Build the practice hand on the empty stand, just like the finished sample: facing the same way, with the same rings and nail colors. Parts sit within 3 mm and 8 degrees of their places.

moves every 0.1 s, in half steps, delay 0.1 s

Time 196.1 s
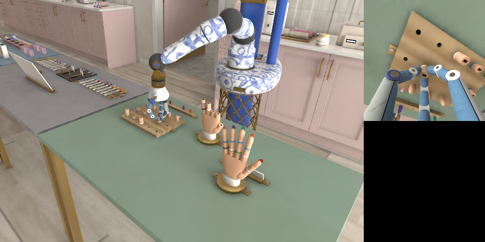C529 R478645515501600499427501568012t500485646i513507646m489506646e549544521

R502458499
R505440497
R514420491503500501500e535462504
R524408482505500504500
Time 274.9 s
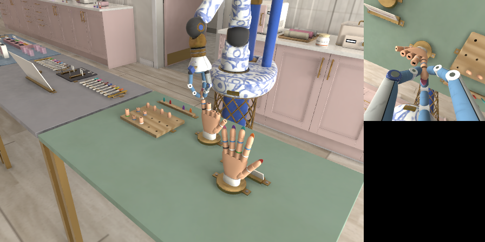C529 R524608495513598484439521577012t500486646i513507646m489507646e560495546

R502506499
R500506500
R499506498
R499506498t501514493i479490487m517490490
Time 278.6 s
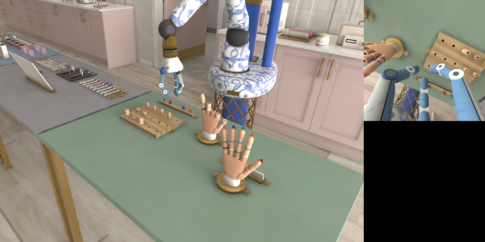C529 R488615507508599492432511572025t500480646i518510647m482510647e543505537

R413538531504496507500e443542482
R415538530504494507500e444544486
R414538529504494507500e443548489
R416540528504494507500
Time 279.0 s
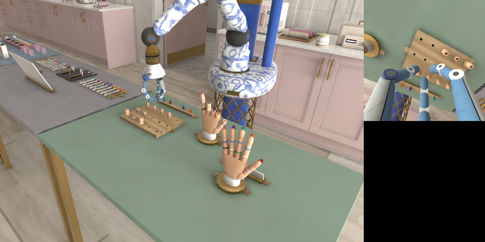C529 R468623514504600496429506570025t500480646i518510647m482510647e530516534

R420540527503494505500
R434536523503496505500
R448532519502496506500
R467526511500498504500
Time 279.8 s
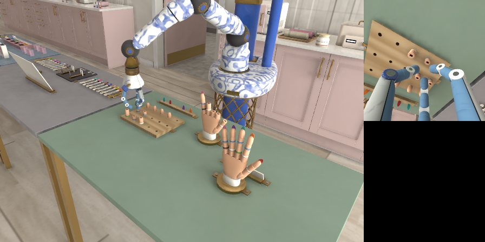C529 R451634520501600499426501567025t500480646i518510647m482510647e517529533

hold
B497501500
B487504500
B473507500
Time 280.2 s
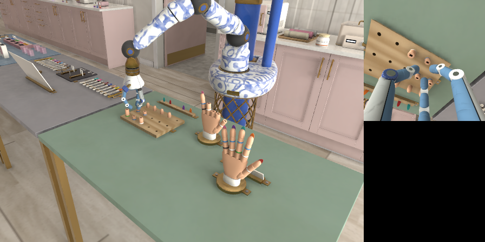C529 R453635523501600499426501567025t500480646i518510647m482510647e519528535

B465509500
B468509500
B482506500
hold
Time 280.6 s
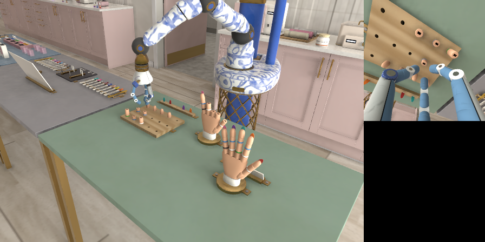C529 R460634533500600499426501567025t500480646i518510647m482510647e526528546

hold
hold
hold
hold
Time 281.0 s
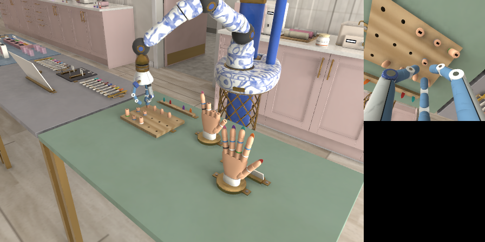C529 R460634532500600499426501567025t500480646i518510647m482510647e526528545

hold
R500506500
R498512501
R497522499
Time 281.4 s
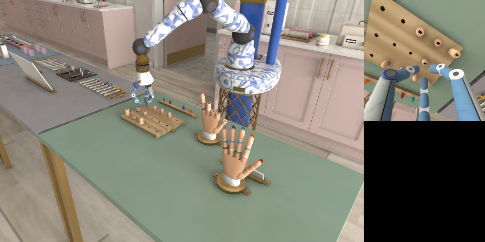C529 R459636532500600499426501567025t500480646i518510647m482510647e526529545

R497530499501498502500
R499526498
R499516498
R500508500
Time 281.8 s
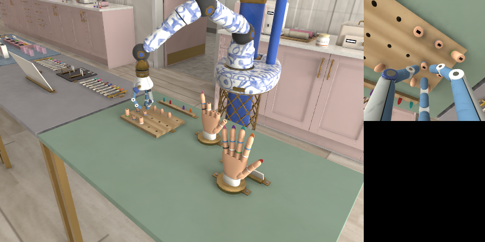C529 R459641532500600500425500567025t500480646i518510647m482510647e524532544

hold
hold
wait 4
R500506500
R500512500
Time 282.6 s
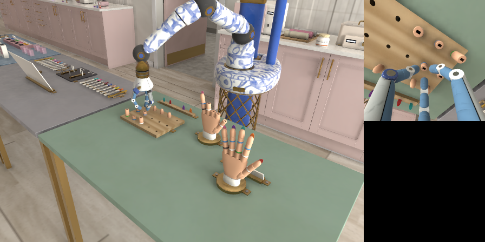C529 R459642532500600500425500567025t500480646i518510647m482510647e524533544

R500522500497502499500
R500528500
R500524500500500500500
R500518500
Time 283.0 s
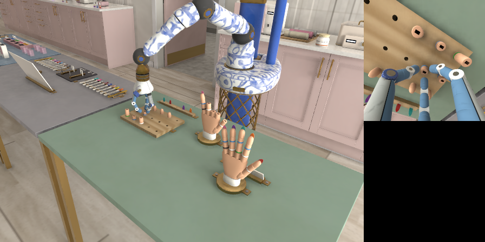C529 R459646532500600499426501567025t500480646i518510647m482510647e522536544

hold
R501502502
Rt500502501i498499500m502499500
Rt500504501i496498500m504498500
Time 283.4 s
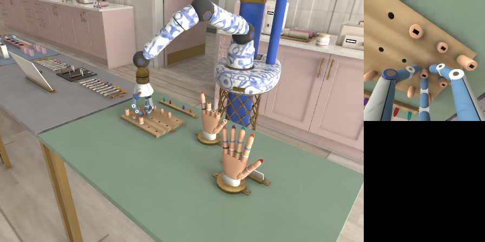C529 R459648532500600499426501567025t500480646i518510647m482510647e522537544

Rt500504500m504498500
Rt500506500i496497500m504497500
Rt500506500i496497500m505497500
Ri495497500
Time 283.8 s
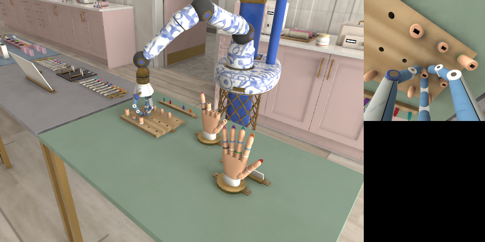C529 R459648532500600499426501567015t500485647i514508647m486508647e522537544

Rt500503498i495497497m505497497
Rt500509494i488493492m512493492
Rt500515491i481489487m519489487
Rt500516491i480489487m520489487
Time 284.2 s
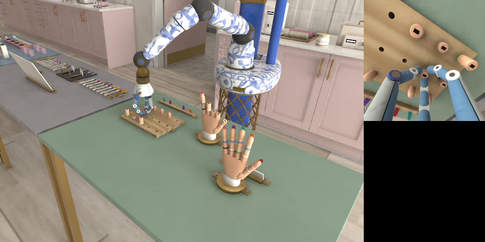C529 R459648532500600499426501567011t500487646i513507646m488506646e522537544

hold
hold
R500490500
R500480500
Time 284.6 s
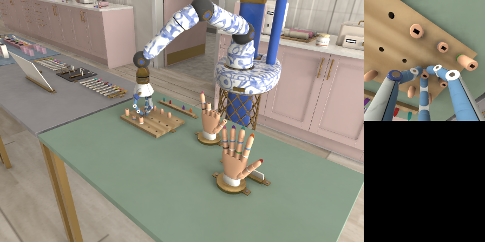C529 R459647532500600499426501567011t500488646i513507646m488506646e522536544

R505472497
R514468491
R527458483
R543450475499500498500
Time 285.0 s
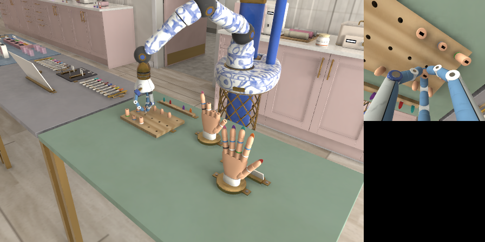C529 R464639529500600499426501567011t500488646i513507646m488506646e526530544

R556442465
R564438459498500497500
R569436459
R569436459500502496500
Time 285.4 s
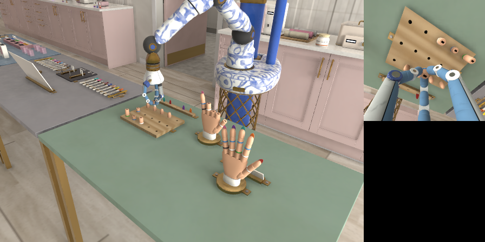C529 R476627522501600497426503567011t500488646i513507646m488506646e539519543

R569438456
R571440455500500496500i479491487m520490487
R572440457
R572440457498500497500
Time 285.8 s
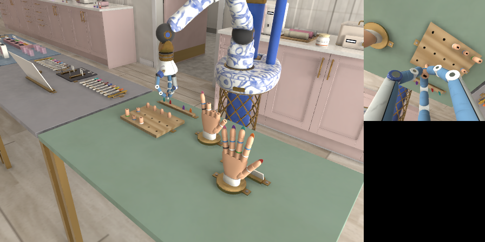C529 R492614512503600496426505567011t500488646i512507646m488507646e552509544

R571440455498500497500
R569440456498500497500
R571444455500500496500t500513493i480489487m521491487
R575448454500500496500
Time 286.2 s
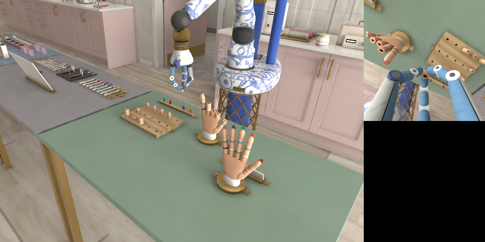C529 R508601503505600495426507567011t500488646i512507646m488507646e563502548

R576458452498500497500
R573472454498500497500
R564496462
R551516468498500497500
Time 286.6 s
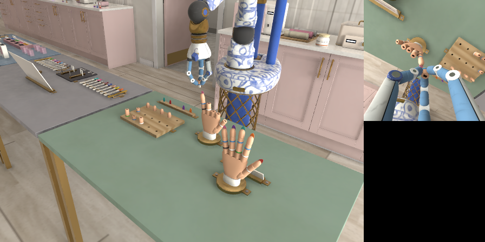C529 R525596492507600494426509567011t500488646i513507646m488507646e570500550

R534534479
R520544487i479491487
R510540494
R503526498
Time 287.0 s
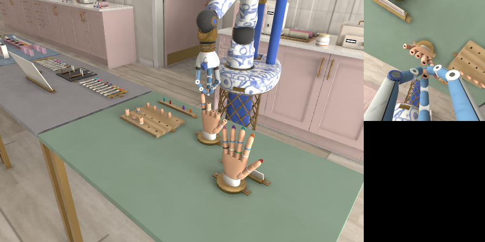C529 R529603490508599493427510567011t500488646i513507646m488507646e571502546

R501512502
R500504500
hold
hold
hold
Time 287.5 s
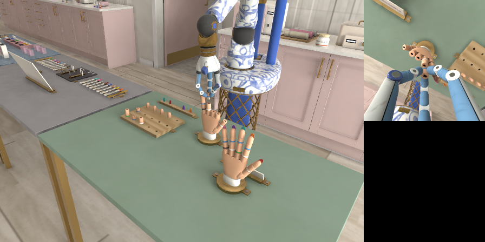C529 R529605490508599493427510567011t500488646i513507646m488507646e571503546

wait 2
R500502500501500502500
R502506499502500503500
R502508499503500505500
R503508501503500505500
R503508501502502503500
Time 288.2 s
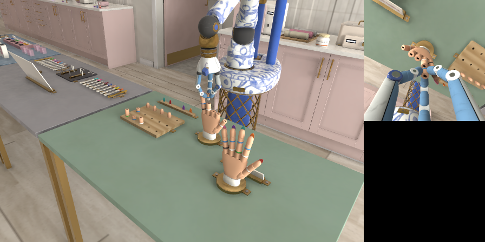C529 R530606489505600495426507567011t500488646i513507646m488507646e572503545

R502510499
R502508499
R500506500
R500506500
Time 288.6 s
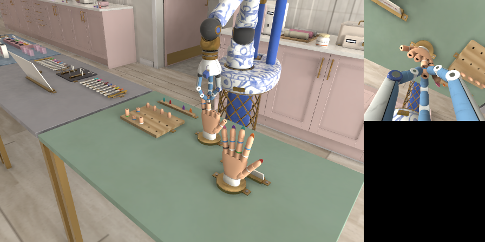C529 R530608489504600495427506568011t500488646i513507646m488507646e573504544

R500506500
R500506500
R500506500
R500506500500498500500
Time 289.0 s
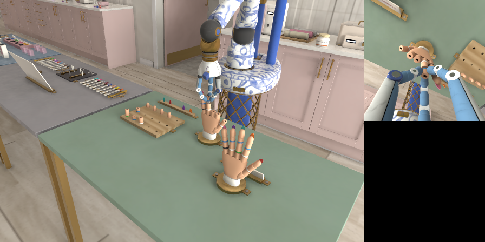C529 R530610489504600495427506568011t500488646i513507646m488507646e572505543

R499506498
R499506498t500513494i478491487m521491487
R500506500
hold
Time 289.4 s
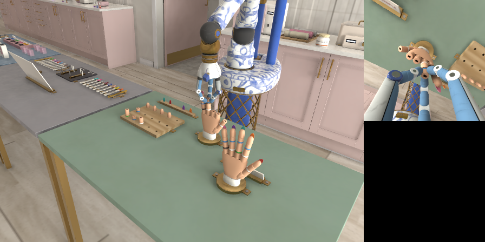C529 R530611489504600496426506567011t500488646i512508646m488507646e572505542

R500502500
hold
hold
Rt500511494i481491488m519492488
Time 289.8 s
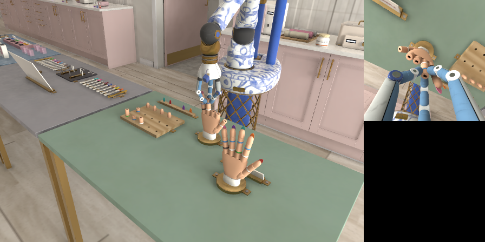C529 R530611489504600496426506567011t500488646i512508646m488507646e572505542

Rt500505498i491496496m509496496
Rt500499500i500500501m500500501
Ri501501500m499500500
R500500500t500498499i501501499m499501499
